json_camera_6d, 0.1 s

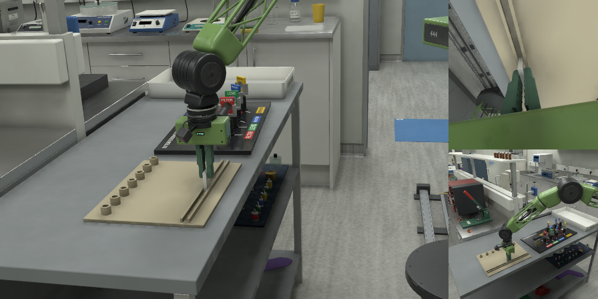R -38 65 1422, 6 95 32, -97 -2 24, 7. Base. Camera 546, -6 -95 -32
{"arm": {"position": [-0.038, 0.065, 1.422], "rotation": [-0.232, 0.325, -0.917, -0.971, -0.017, 0.240], "gripper": 0.007}, "base": [0.000, 0.000, 0.000]}

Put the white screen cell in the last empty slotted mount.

{"arm": {"position": [-0.040, 0.044, 1.415], "rotation": [-0.232, 0.325, -0.917, -0.971, -0.018, 0.240], "gripper": 0.000}, "base": [0.000, 0.000, 0.000]}
